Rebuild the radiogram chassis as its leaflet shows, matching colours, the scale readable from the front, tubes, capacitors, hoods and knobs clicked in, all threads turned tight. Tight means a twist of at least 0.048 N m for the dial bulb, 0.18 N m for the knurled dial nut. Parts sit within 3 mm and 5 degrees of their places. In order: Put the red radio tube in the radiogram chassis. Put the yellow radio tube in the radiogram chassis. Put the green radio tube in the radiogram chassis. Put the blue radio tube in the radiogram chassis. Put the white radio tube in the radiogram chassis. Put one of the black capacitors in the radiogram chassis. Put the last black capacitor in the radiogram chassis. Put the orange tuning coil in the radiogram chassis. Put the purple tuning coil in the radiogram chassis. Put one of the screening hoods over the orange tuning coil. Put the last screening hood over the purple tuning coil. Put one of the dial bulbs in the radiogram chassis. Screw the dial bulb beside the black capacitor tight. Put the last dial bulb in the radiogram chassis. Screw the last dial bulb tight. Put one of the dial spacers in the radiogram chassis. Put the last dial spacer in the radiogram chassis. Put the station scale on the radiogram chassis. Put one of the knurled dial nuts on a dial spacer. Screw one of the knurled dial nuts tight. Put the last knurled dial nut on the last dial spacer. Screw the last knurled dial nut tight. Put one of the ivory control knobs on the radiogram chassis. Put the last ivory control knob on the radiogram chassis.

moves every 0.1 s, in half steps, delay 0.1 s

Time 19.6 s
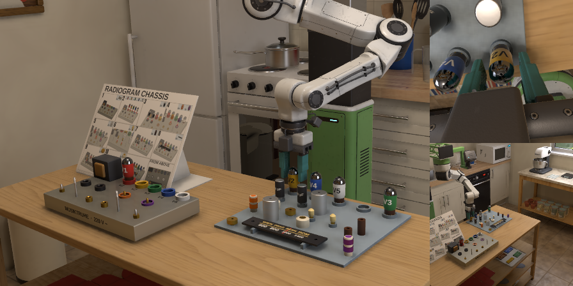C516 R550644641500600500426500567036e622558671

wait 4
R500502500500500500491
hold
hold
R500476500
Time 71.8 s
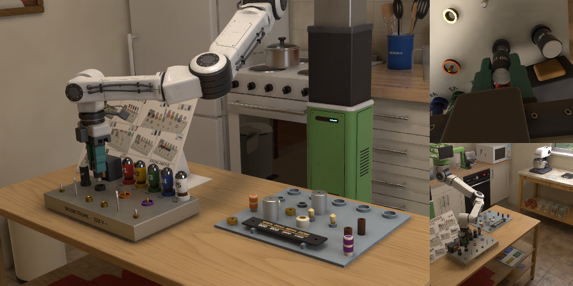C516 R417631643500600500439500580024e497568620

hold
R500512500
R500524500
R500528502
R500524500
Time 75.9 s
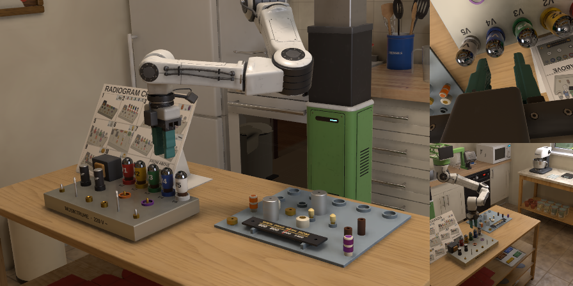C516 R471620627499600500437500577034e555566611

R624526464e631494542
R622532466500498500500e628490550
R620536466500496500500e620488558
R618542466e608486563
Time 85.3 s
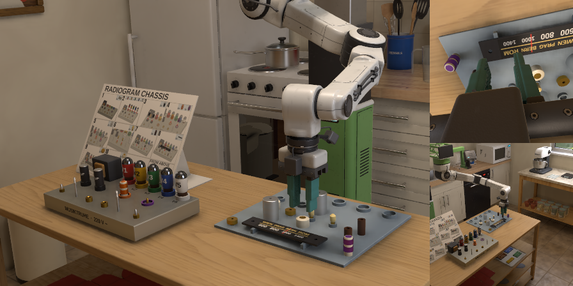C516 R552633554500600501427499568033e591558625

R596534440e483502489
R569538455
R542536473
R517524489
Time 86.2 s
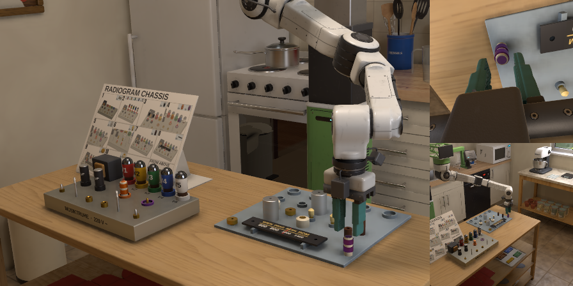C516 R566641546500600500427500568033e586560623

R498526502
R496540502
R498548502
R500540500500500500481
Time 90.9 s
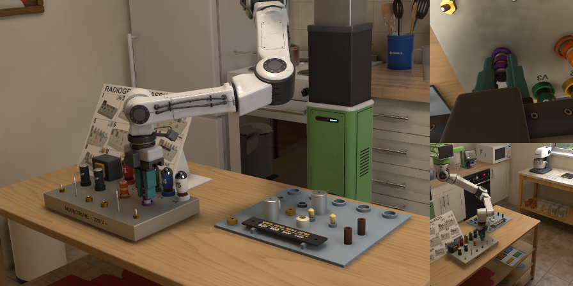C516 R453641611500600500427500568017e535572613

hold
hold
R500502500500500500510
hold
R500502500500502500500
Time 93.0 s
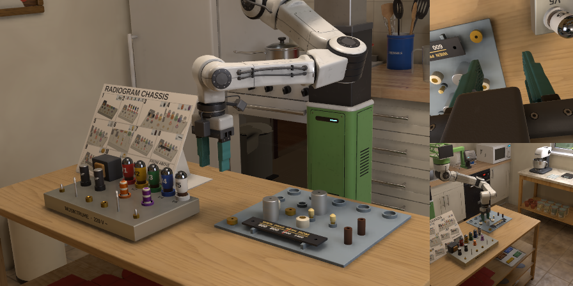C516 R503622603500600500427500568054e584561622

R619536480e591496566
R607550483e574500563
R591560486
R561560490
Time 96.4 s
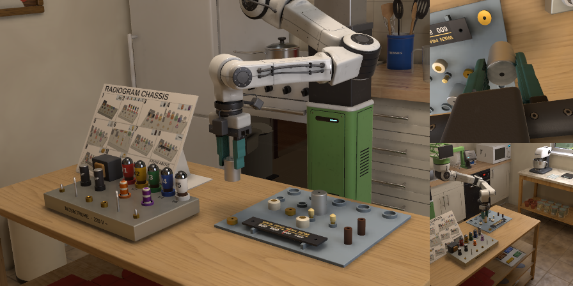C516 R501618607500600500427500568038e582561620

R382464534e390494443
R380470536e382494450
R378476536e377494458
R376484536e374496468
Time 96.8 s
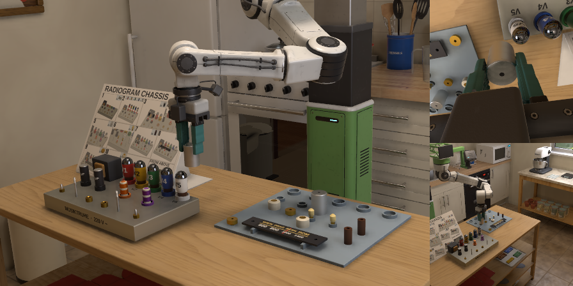C516 R476611615501600500427500568038e558560610

R376492536e372496478
R376502536e373496488
R378514536e376500500
R388534533e390508511
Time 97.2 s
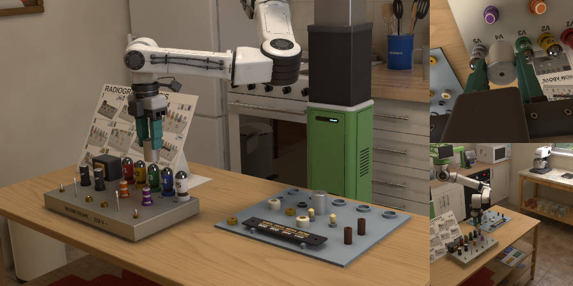C516 R447612623501600500427501568038e531560607

R406550528e409516518
R439556516e445520518
R470552508e477520514
R492534501e496510506
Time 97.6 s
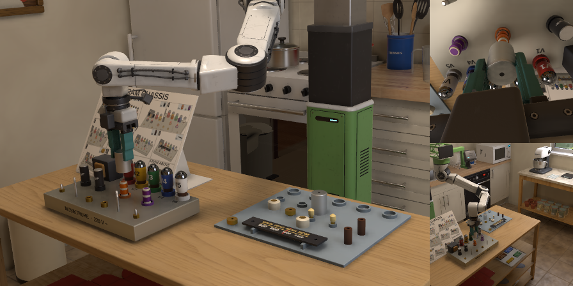C516 R436622627500600500427500568038e517563611

hold
hold
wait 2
R502514500
R502528500
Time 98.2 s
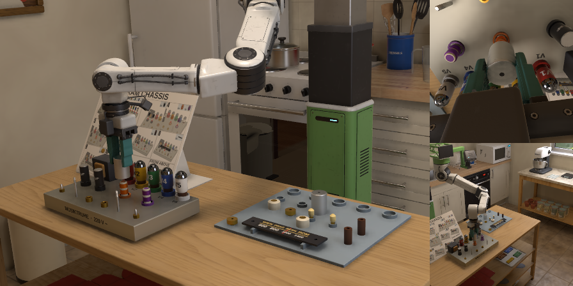C516 R436623626500600500427500568038e518564612

R500538500
R500540500
R500542502
R500540500
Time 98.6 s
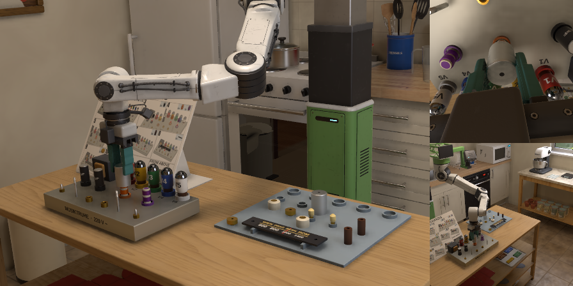C516 R436630626500600500427500568038e518568613

R500530500
R500520502
hold
hold
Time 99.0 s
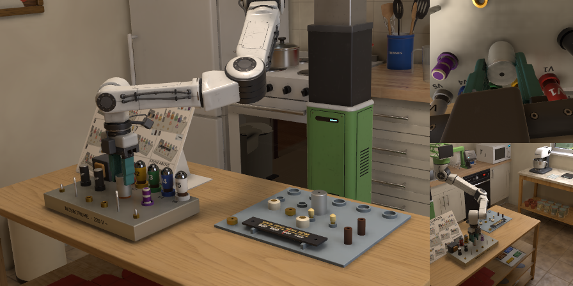C516 R436636627500600500427500568038e518571615

hold
R502510500
R502518500
R502522500
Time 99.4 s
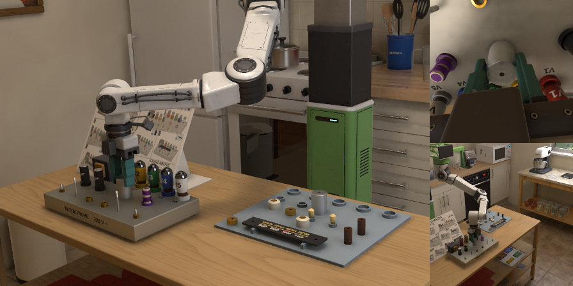C516 R436636626500600500427500568038e518571615

R502526502
R502528502
hold
R502516502e500498498
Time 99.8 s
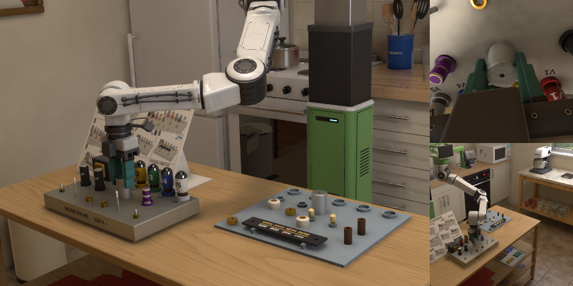C516 R436637626500600500427500568038e518571615

R502506500
R502498500
R502494500
R502492500
hold
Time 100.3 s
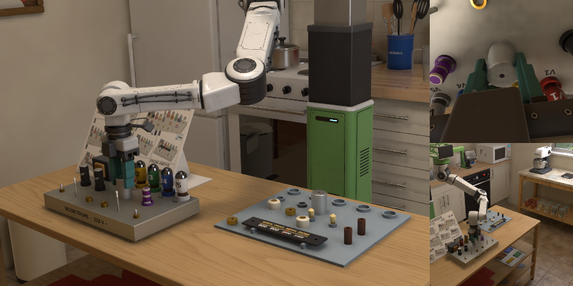C516 R436637626500600500427500568038e518571615

hold
R500502500500500500500
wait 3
R502496500500500500510
R502492500
hold
hold
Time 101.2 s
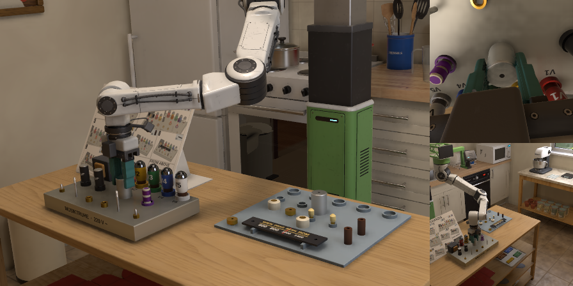C516 R436637626500600500427500568040e518571615

hold
R500498500
R500478500
R504456500500500500506
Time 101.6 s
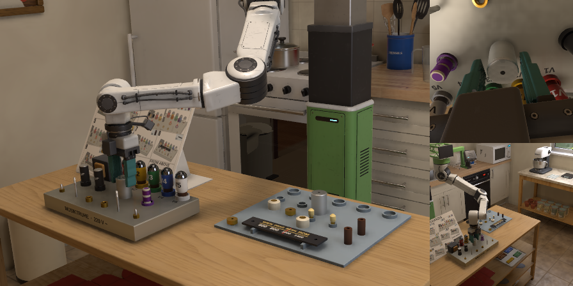C516 R437634626500600500427500568048e518570614

R520444497
R544446493
R575456487e571480479
R605468483e601482481
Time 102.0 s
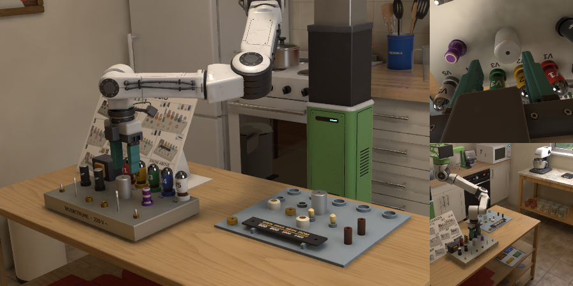C516 R443624625499600500427500568054e527566611

R623480480
R627490480
R629498480
R629502480e630488524
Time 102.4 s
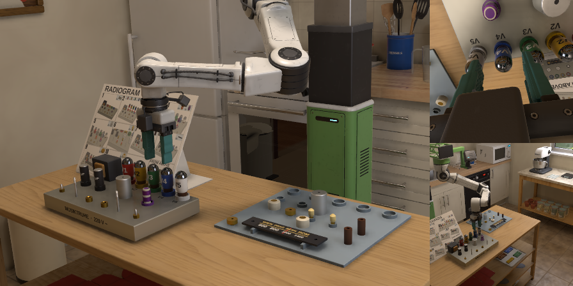C516 R467620621499600499427500568054e553565611

R629506478e628484532
R629510478e627482542
R629512480
R627512480
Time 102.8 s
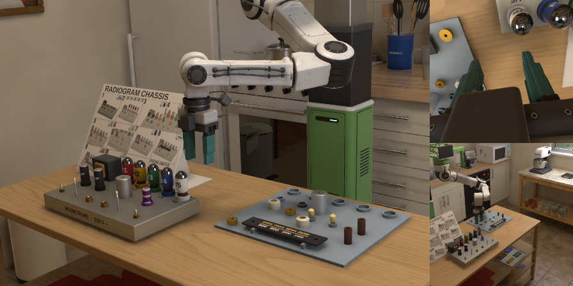C516 R494621617499600500427500568054e580562620

R627516478
R627520478
R627522478e593470578
R625524480
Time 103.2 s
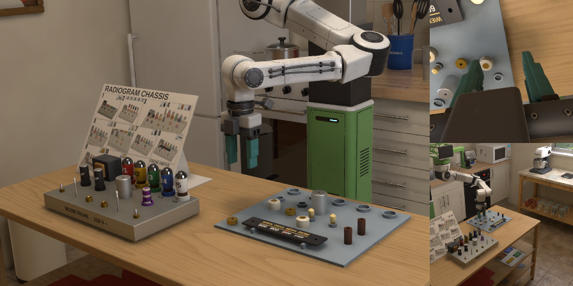C516 R520624612499600500427500568054e602559636

R625526480
R623530480
R617536480
R605542483
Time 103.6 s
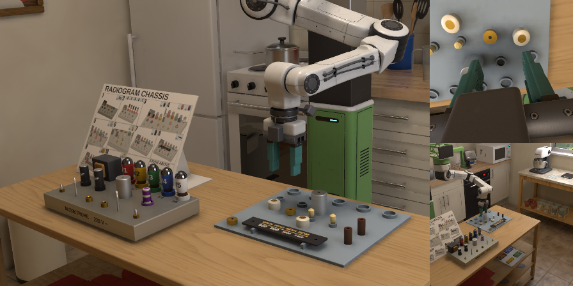C516 R546629608499600500427499568054e616555653

R577544487
R548540491
R520526497
hold
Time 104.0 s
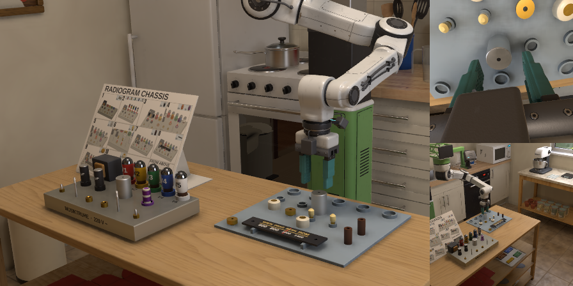C516 R560637605499600500427499568054e618557660

hold
hold
hold
R498516498e498498494
R498530498
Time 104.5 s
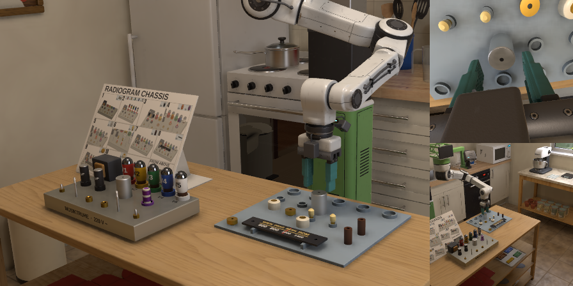C516 R560638605500600500427500568054e618557659

R498538500
R500536502500500498478
R500526500
R500512500500500500500
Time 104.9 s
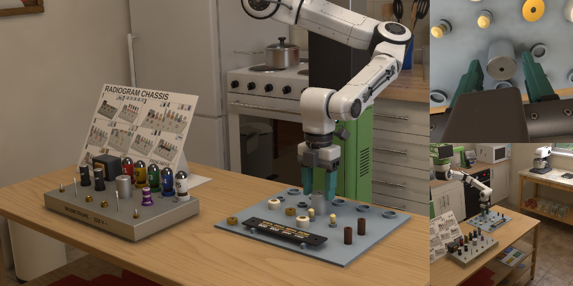C516 R560645605500600500427500568050e616560659

R500504500
hold
hold
hold
R500502500500500500492
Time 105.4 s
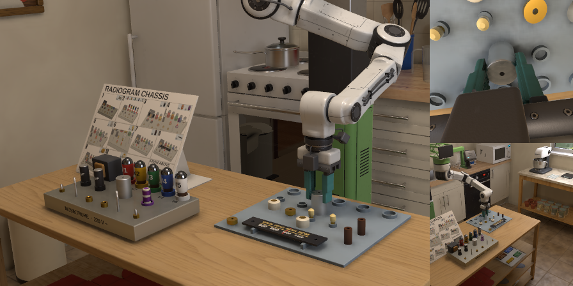C516 R560645605500600500427500568038e616560659

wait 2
R492480501
R478458501
R446440504
R414436506
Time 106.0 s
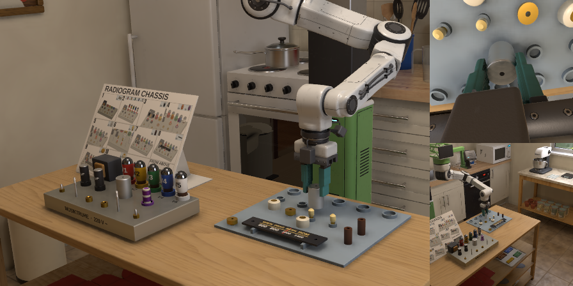C516 R555638605500600500427500568037e616557656

R390438505
R380444506e448494413
R374450508e436498408
R372454508e424500407
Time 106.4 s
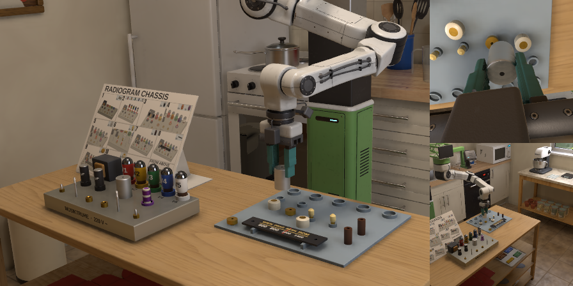C516 R531625607500600500427500568037e606557639

R370460508e412502408
R370462506
R368466507
R368470507
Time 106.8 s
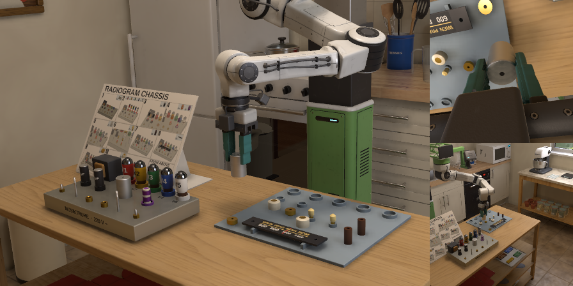C516 R501616608500600500427500568037e585558621

R368476507
R366482507e372492442
R364490509e369490452
R366500509e370494466
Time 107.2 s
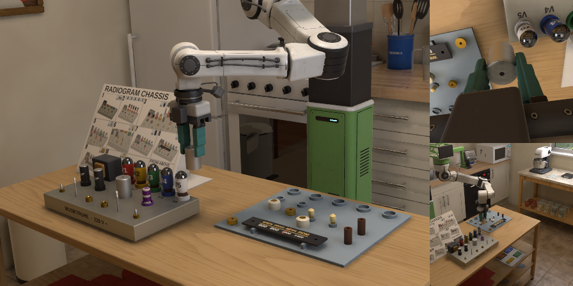C516 R473612610501600500427500568037e558557609

R376518506e379504482
R392536505e395512495
R426548503e430518503
R462550500
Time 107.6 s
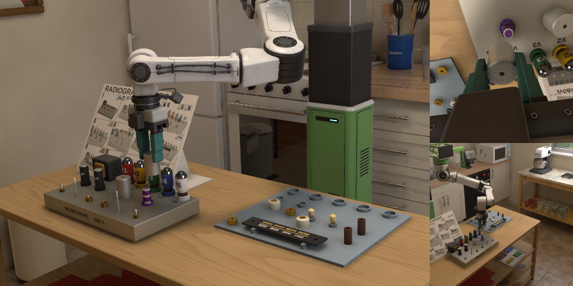C516 R454618611501600500427500568037e536559607

R490534499
hold
R502504500
hold
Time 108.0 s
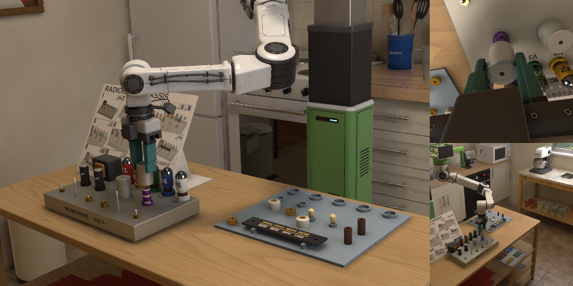C516 R453622611500600500427500568037e535561608

hold
R500514500
R500528500
R500538500
R500540500
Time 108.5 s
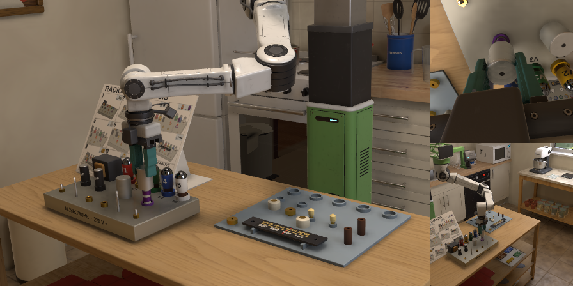C516 R453628611500600500427500568037e535564609

R500542500
R500540500
R502532500
R502520500
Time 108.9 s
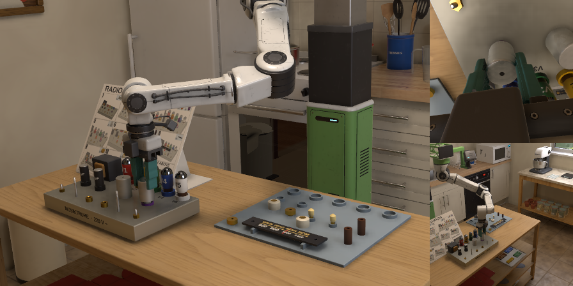C516 R453634611500600500427500568037e535568611

R500510500
hold
hold
hold
R500508500e500494498
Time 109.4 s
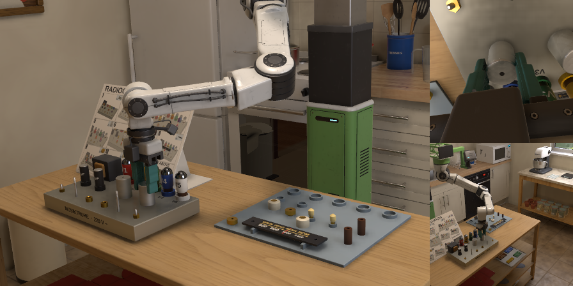C516 R453636611500600500427500568037e535568611

R500516502e500498500
R502524502e500504502
R502530502
R502530502
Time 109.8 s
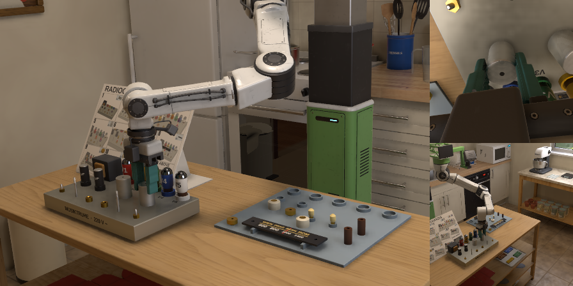C516 R453636611500600500427500568038e535568611

hold
R502518500
R502510500
R502502500
R500496500
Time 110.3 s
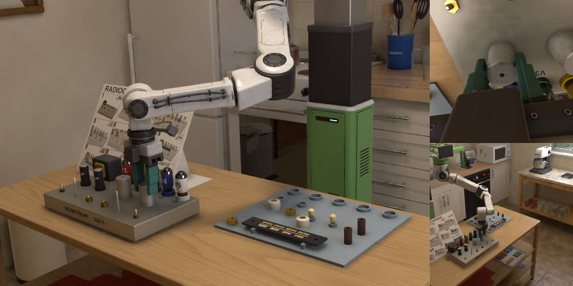C516 R453637611500600500427500568037e535568611

hold
R500494500
hold
hold
R500502500500500500500
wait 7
R500498500500500500511
R500496500
R500494500
hold
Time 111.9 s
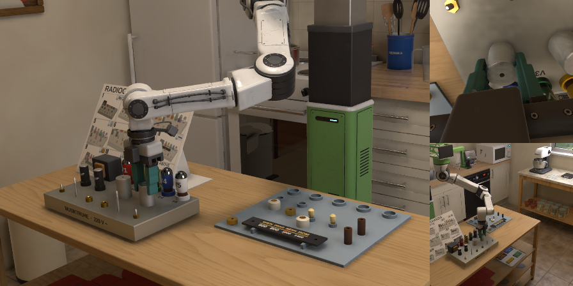C516 R453637611500600500427500568037e535568611

hold
R502494500
R500478500
R504454500500500500481
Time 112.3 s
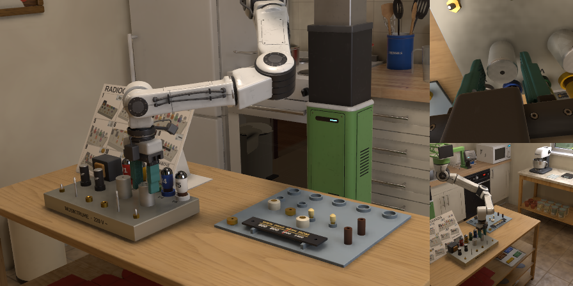C516 R453634611500600500427500568048e535567611

R522444497500498500500
R550448493500496498500
R585460486500494500500e584474495
R613474481500492500500
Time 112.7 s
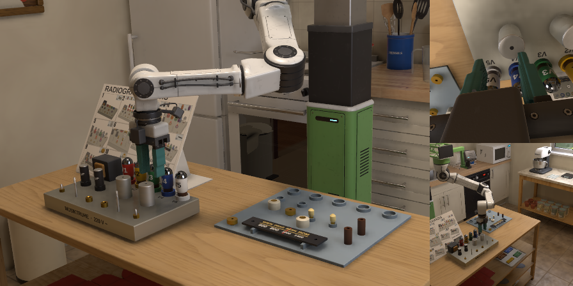C516 R465622609499600499425500566030e545563609

R629490478502490500500
R631502479502490498500
R631512477500492498500e623494542
R633516477500492498500e620490550
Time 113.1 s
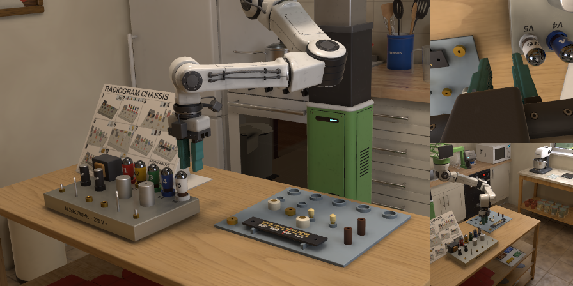C516 R489622605500600500421500561029e571562615

R633520477500490500500e614490559
R629524478502490500500e604492563
R629530478500490500500e595492568
R629532478500490498500
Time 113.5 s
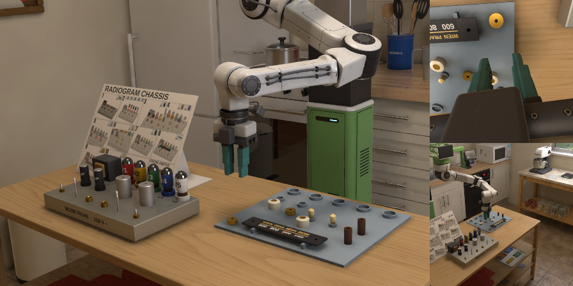C516 R516626600500600500417500556029e593561629

R629536480500492498500
R625542480500492500500
R619548478500492500500
R605552481500492500500
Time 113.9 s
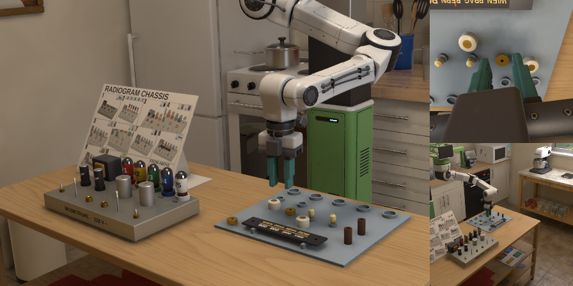C516 R542635595500600500414500551029e607561644

R575552487e522504537
R546546493500496498500
R520528497
hold
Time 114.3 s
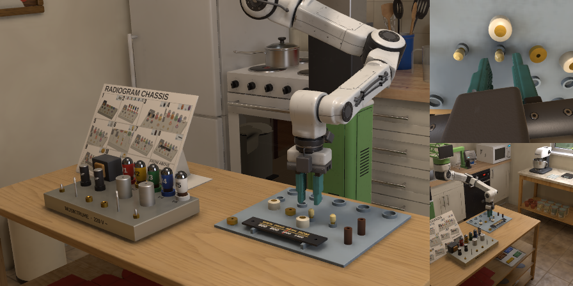C516 R553643594500600500412500548029e610563649

hold
R500500500
hold
R500502500
R500504500
R500516500
R500528500
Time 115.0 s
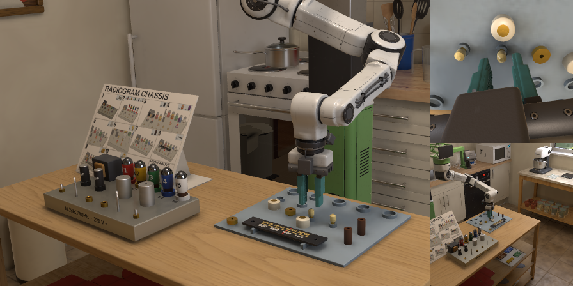C516 R553644593500600500412500548029e610563649

R498534500
R500532500500500500482
R500522500
hold
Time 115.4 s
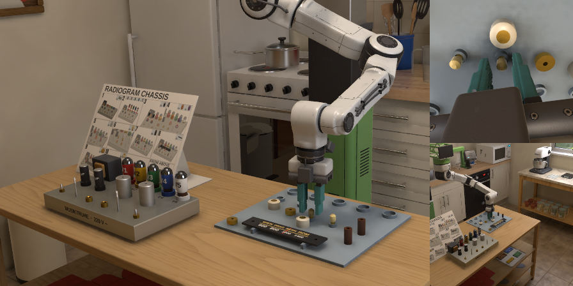C516 R553650593500600500412500548029e608567649

R500504500
hold
hold
hold
